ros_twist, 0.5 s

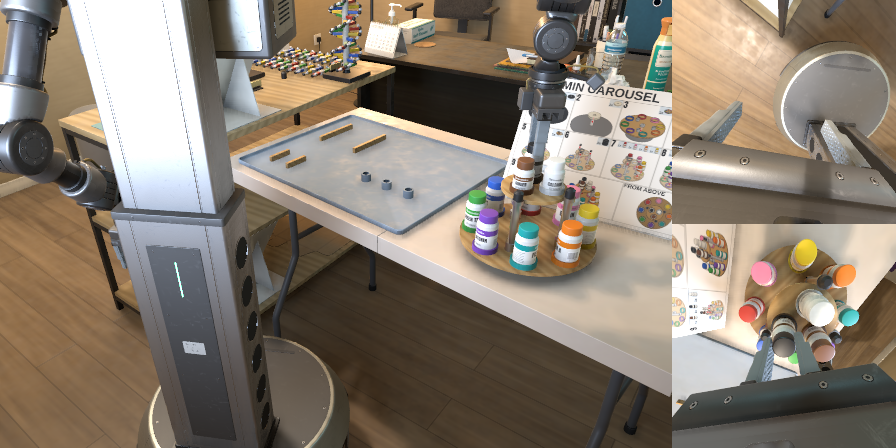R 127 -648 936, -1 0 -100, -99 -11 1, 29. L 95 248 584, 8 -3 -100, -13 -99 2, 110. Base. Camera -934 -457 1373, 84 17 -51, 18 -98 -3

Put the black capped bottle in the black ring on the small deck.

right_twist: {linear: {x: 0.000, y: 0.000, z: -0.015}, angular: {x: 0.00, y: 0.00, z: 0.00}}
right_gripper: {position: 0.041}
left_twist: {linear: {x: 0.000, y: 0.000, z: 0.000}, angular: {x: 0.00, y: 0.00, z: 0.00}}
left_gripper: {position: 0.110}
cmd_vel: {linear: {x: 0.000, y: 0.000}, angular: {z: 0.000}}
